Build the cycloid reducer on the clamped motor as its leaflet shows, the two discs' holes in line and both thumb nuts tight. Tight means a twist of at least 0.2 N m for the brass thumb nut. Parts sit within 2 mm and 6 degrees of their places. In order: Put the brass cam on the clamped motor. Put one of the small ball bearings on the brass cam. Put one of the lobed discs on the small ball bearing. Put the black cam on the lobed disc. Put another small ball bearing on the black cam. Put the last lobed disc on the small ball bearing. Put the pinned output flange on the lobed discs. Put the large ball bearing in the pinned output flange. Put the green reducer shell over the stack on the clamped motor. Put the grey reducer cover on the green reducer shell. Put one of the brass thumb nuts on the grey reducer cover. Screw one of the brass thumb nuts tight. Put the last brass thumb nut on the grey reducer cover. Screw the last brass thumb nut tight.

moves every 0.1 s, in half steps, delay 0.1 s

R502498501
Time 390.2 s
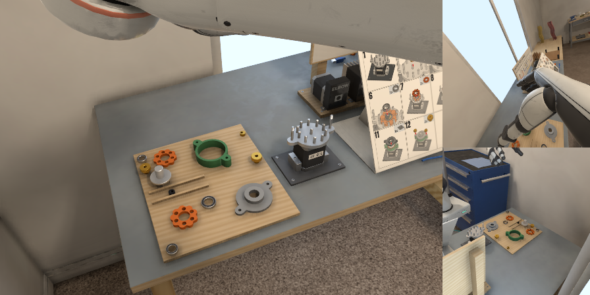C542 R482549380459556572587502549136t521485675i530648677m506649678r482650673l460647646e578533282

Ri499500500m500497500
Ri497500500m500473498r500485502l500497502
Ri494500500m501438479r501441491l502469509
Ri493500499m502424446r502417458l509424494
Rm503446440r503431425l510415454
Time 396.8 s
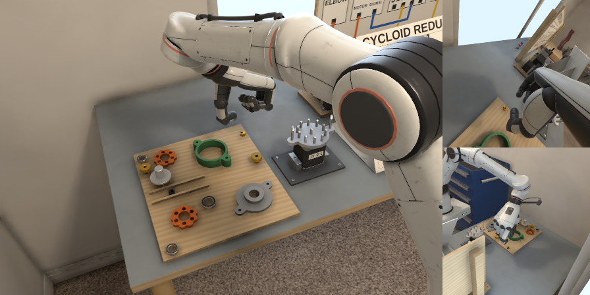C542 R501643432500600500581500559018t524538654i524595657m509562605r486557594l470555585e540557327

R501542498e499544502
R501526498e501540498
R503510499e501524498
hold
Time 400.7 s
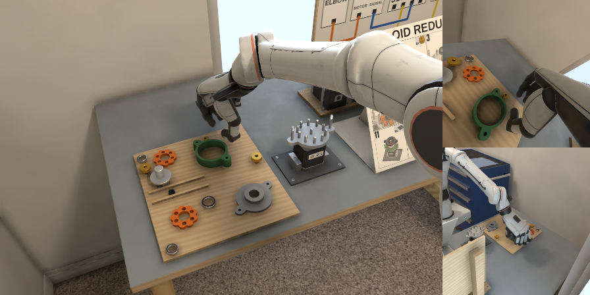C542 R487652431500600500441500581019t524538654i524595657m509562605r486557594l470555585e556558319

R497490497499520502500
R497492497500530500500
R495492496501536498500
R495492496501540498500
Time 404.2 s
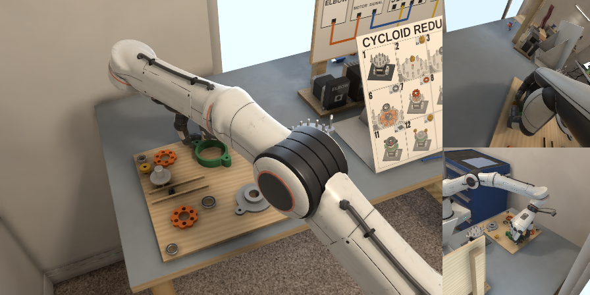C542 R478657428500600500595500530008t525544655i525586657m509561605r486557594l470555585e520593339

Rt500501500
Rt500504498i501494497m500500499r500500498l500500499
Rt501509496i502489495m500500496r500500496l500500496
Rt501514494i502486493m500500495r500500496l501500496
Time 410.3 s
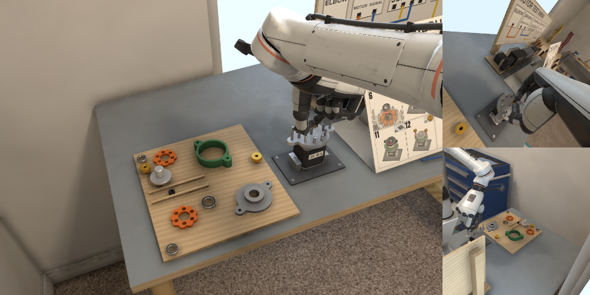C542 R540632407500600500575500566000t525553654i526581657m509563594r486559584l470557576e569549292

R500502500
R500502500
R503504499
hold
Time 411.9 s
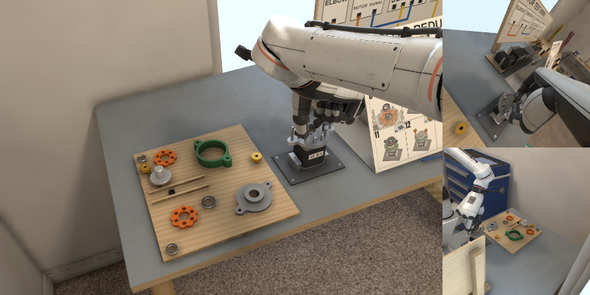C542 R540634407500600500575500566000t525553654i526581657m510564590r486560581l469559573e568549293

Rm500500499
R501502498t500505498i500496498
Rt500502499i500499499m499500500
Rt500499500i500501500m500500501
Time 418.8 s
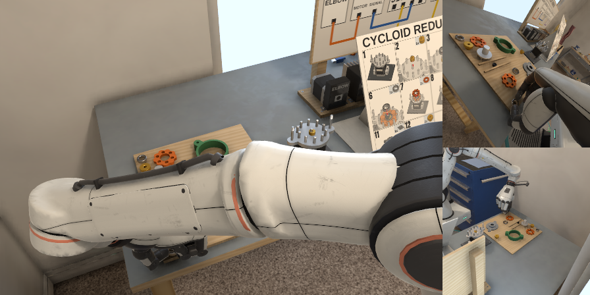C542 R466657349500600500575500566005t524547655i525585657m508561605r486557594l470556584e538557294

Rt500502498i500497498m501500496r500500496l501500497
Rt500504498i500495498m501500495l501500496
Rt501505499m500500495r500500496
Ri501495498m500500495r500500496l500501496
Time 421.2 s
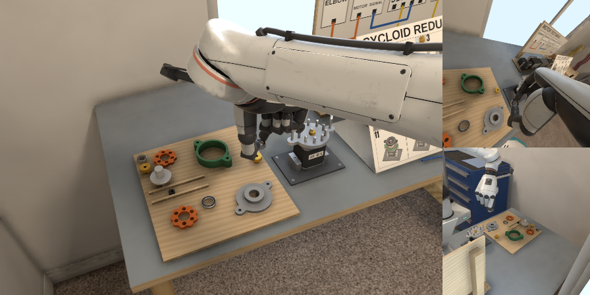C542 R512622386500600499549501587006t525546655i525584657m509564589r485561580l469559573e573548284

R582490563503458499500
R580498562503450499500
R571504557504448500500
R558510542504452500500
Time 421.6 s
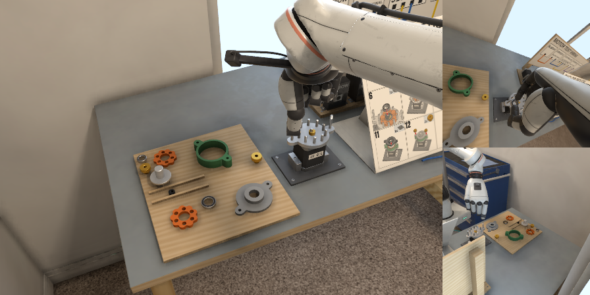C542 R529621400500600497516502599006t525547655i525584657m509564589r485561580l469559573e577549277

R546514535504454500500
R534520528504456502500
R526524520504460502500
R518528514504466502500
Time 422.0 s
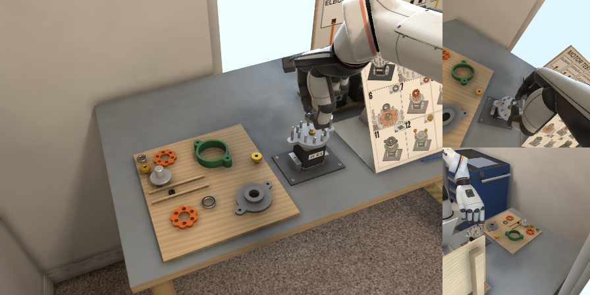C542 R538625407501600498481502598006t525546655i525584657m509564589r485561580l469559573e576549276

R511528509504472502500
R505526504502482501500
R500518500
R501510498
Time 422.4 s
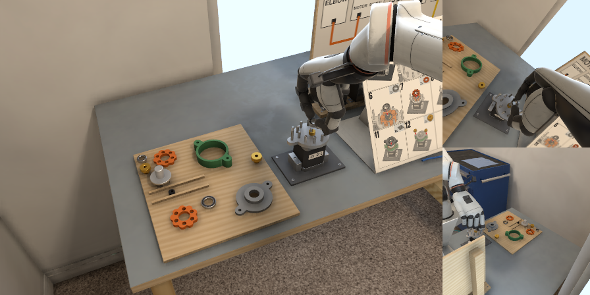C542 R540630409500600500464500593006t525546655i525584657m509564589r485561580l469559573e574549279

hold
hold
hold
hold
R500498500500498500500
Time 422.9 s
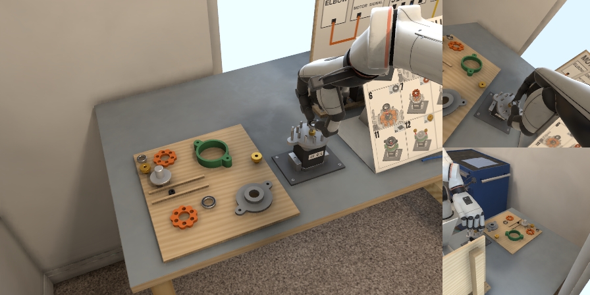C542 R540631409500600500464500593006t525546655i525584657m509564589r485561580l469559573e574549279

hold
hold
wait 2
R500500500498500506500
R499500502496500509500
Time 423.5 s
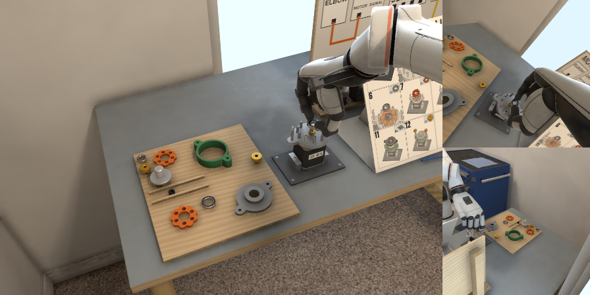C542 R540631409499600499464500593006t525546655i525584657m509564589r485561580l469559573e574549279

R499502502497500507500
R500504500
R500504500
hold
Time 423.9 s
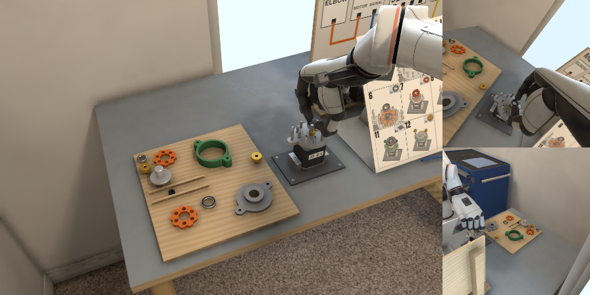C542 R539632409495600498464500593006t525546655i525584657m509564589r485561580l469559573e574548280

hold
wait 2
R501502498
R499504497499500502500
R499508497
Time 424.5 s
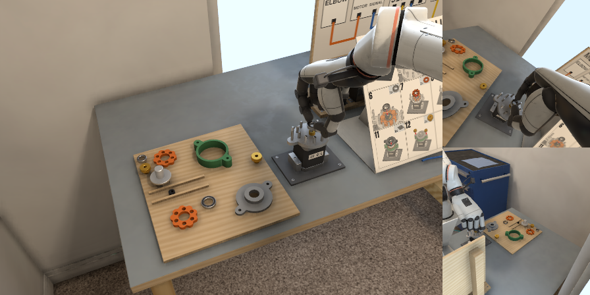C542 R539632409495600498464500593006t525546655i525584657m509564589r485561580l469559573e574548280

R500510500
R500508500
R500504500
hold
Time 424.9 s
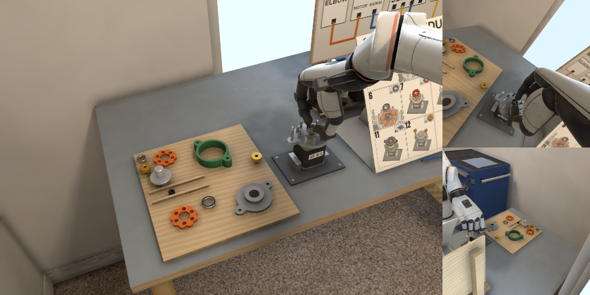C542 R539634409495600498464500593006t525546655i525584657m509564589r485561580l469559573e574548281

R501500498
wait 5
R500502500
hold
hold
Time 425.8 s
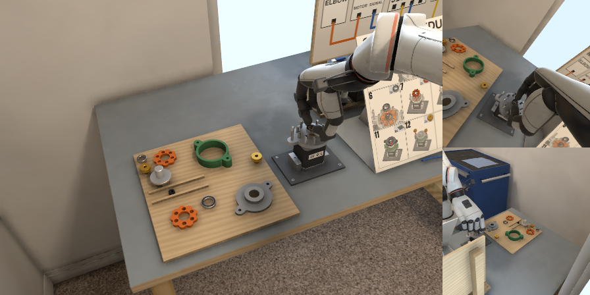C542 R539634409495600498464500593006t525547654i525584657m509564589r485561580l469559573e574548281

R500498500
hold
R503496499
Rt499507497
R500498500
hold
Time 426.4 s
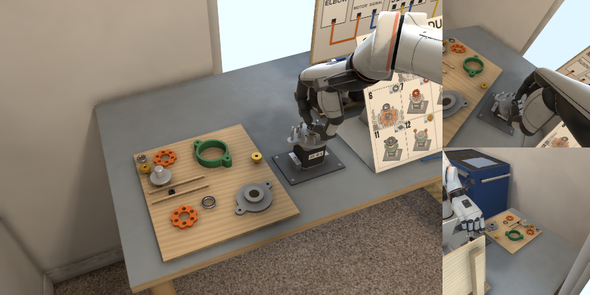C542 R539634409495600498464500593006t524547654i525584657m509564589r485561580l469559573e574548281

hold
hold
R503500499
hold
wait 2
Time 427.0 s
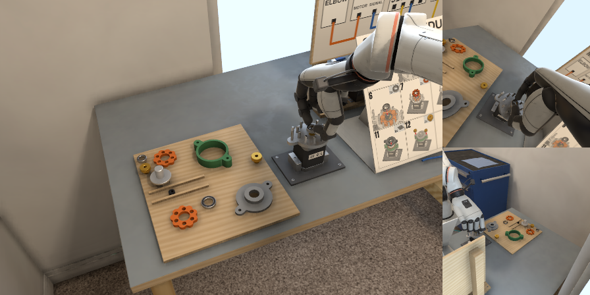C542 R539634409495600498464500593006t524547654i525584657m509564589r485561580l469559573e574548281

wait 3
Rt501504499i501496499
Rt501500500i500499500
Rt500499500i500501500
Rt500498500i500502500
Rt499497500i499503500
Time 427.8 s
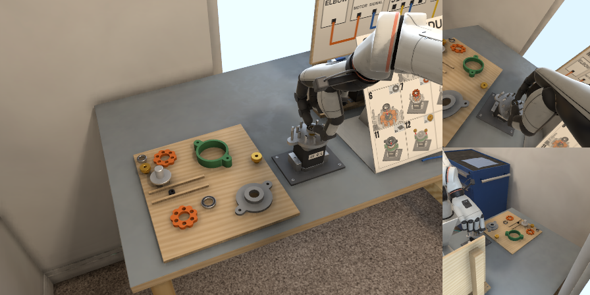C542 R539634409495600498464500593006t524547654i525584657m509564589r485561580l469559573e574548281

Rt499496500i499504500
Rt499496500i499504500
Rt500496500
Rt500496501i500504501
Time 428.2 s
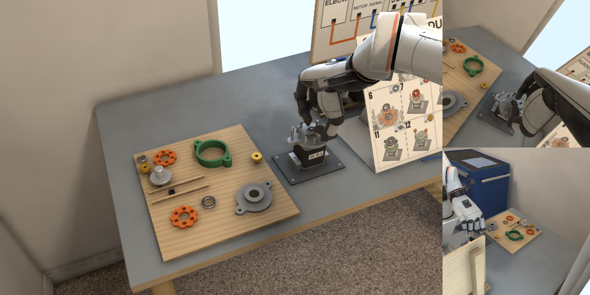C542 R539634409495600498464500593010t524544653i525587656m509564589r485561580l469559573e574548281

Ri499504501
Rr501500500l499500500
Rt499496502i499505501
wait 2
R500496500t499496502i499505502r499500500l501500500
R499494502502496501500t499496502i499505503
R498494506506490502500
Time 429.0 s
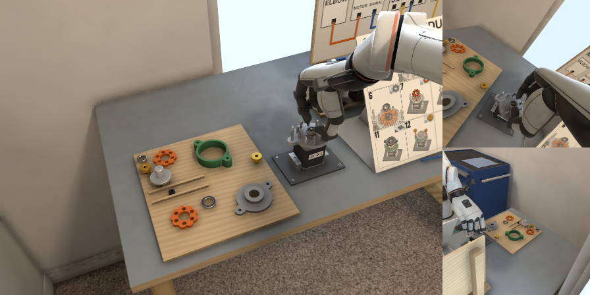C542 R539634409495600498463500593014t523542655i524591657m509564589r486561580l468559572e574548281

R497494512507486503500i500498500
R498498510506488502500t500502500m500499503r500499502l501499502
R498502506504492502500t501504499i500498499m500499508r500498506l500500504
R499504502t501504499i500499499m500497510r500498505l501499505
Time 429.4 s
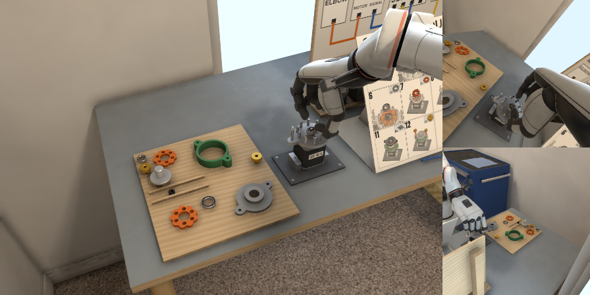C542 R538633411493600501455496589015t523540656i524590657m509563591r486560581l468559574e574548283

R503504499m500499510r501496506l501499504
R503504499t501502500r500497505l501500504
R501504498t501501500r500499504l500500502
R502506496l500500502
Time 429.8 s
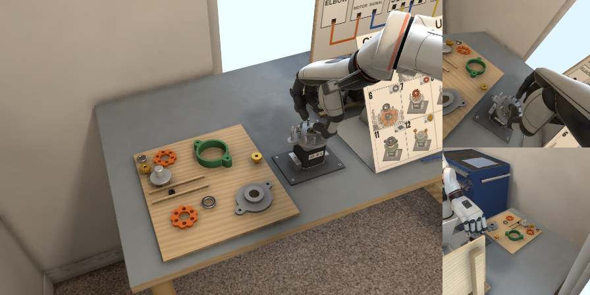C542 R538634412493600502455495589010t524543655i525589656m509561602r486556588l469558579e574548283

Rr500501502
Rl501499501
Rt500499500r500501501l501499501
Ri500500501
Rl501499501
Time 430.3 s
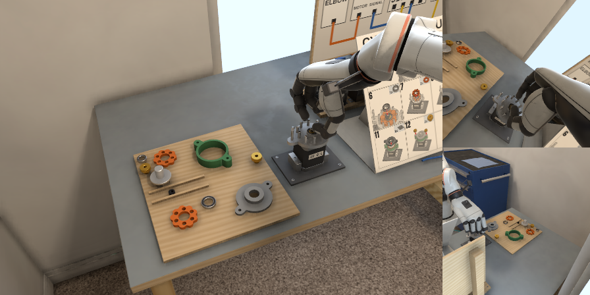C542 R538634411493600502455495589010t525544654i525589656m509561602r486557592l470556582e574548282

hold
Rt499499500
Rt499499501
Ri499501502
Rt499497501i499503502m500500501l500499501
R499498497m500500502r500500501l500499502
R492490492t500497500m499500502r500500502
R478482486500504500500i500503501m499501502
R462478477500506500500i500502499
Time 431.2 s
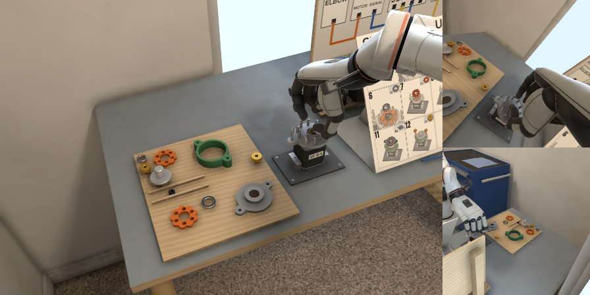C542 R537633410493600502455495589014t523541655i524592658m509561604r486557593l470555584e574548282

R443480465501508498500t500494500i499506499m500500501
R430484455499510497500t499489504i498511503
R414488446499512497500t497487511i497512510
R407494443498512499500t496491510
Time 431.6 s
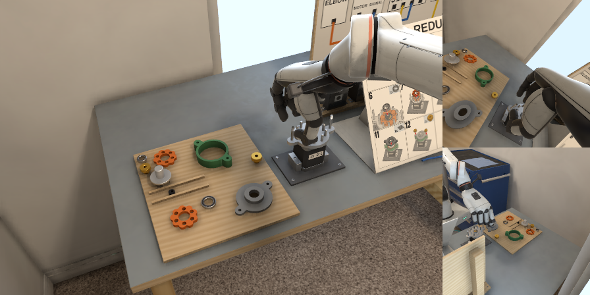C542 R524629402495600502462496592027t523533657i523601660m509562605r486557593l470555584e576549276

R406502445498512499500t497497504i499503505
R406506445498514499500t498500501
R407512443498514499500t499500500
R407516443498514499500t502499501
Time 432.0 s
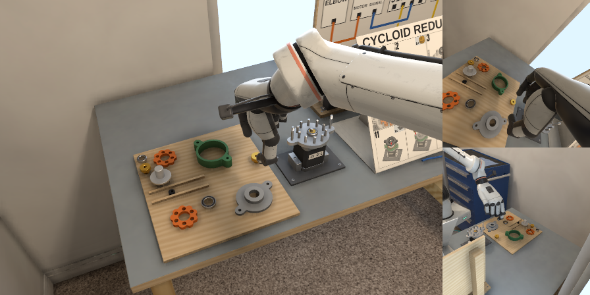C542 R504630390497600502472497596036t519527665i521607667m509562605r486557593l470555584e580549274

R410522446496512498500
R408530445496512500500
R414538448496512500500
R423542452498510499500
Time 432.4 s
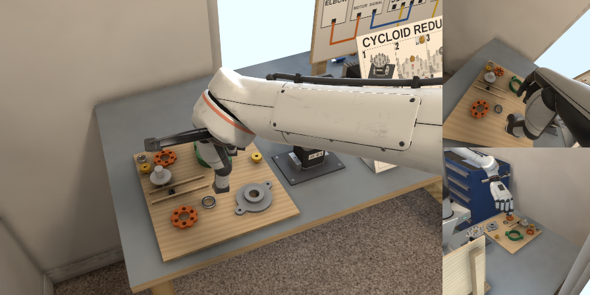C542 R484636377499600501482498598037t521526666i521607667m509562605r486557593l470555584e576548281

R439546461498508499500
R452548471497506501500
R469546480497504501500
R481542488497502501500
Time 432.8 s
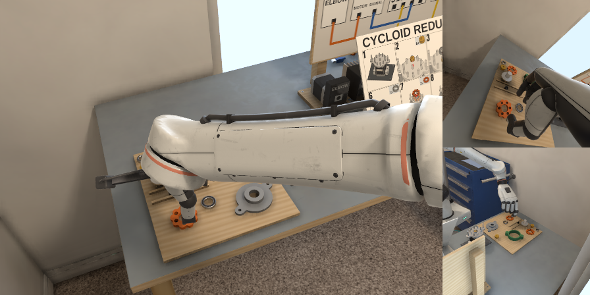C542 R471646369501600501488499599037t521526666i521607667m509562605r486557593l470555584e567549287

R493530495
R499518497
R503506499
R503502499
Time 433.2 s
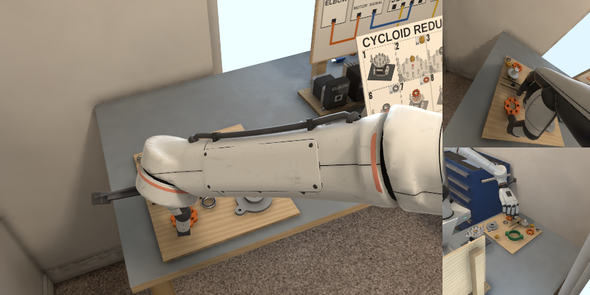C542 R469652368501600500489500599037t521526666i521607667m509562605r486557593l470555584e562549289

hold
hold
hold
hold
R502498501
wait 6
R502496501
hold
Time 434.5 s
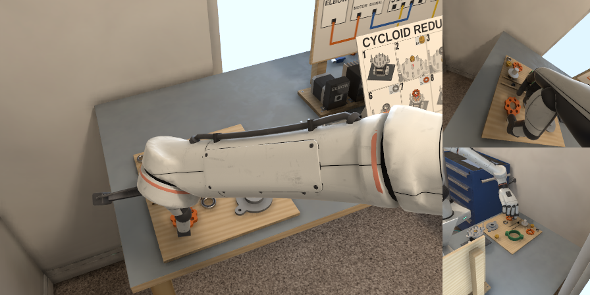C542 R469652368500600500489500599037t521526666i521607667m509562605r486557593l470555584e563549289

hold
hold
R504502502t500502499i500498500
R504506502t501510498i502490498m500500497r500500498l501501498
R504512502t500503498i500498500m500501500r500500501l501500500
